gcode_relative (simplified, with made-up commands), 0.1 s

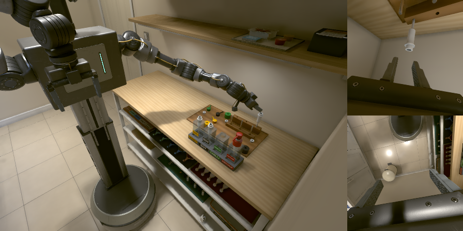R 373 -103 510, 0 0 -100, 0 100 0, 110. L 626 728 210, 44 65 -62, -82 57 1, 34. Base. Camera 947 -195 819, -60 51 -61, 66 75 -2

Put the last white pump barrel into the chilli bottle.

T2 G91 G1 X2.7 Y7.2 Z-0.5 A0.6 B-0.3 C0.5 S34.0
